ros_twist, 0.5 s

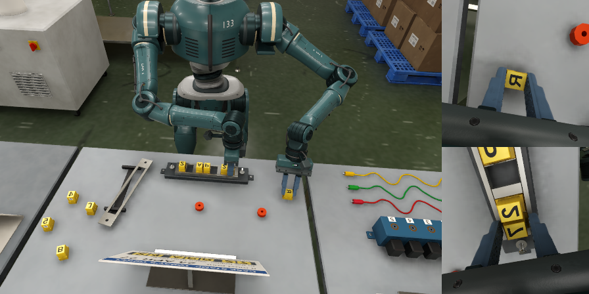R 434 72 49, -1 0 -100, -100 10 1, 36. L 526 265 34, 43 -8 -90, -18 -98 0, 25. Base. Camera 1100 9 822, -71 3 -71, 2 100 2

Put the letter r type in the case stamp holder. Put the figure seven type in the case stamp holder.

right_twist: {linear: {x: 0.000, y: 0.000, z: 0.022}, angular: {x: 0.00, y: 0.00, z: 0.00}}
right_gripper: {position: 0.038}
left_twist: {linear: {x: 0.000, y: 0.000, z: 0.021}, angular: {x: 0.00, y: 0.00, z: 0.00}}
left_gripper: {position: 0.001}
cmd_vel: {linear: {x: 0.000, y: 0.000}, angular: {z: 0.000}}
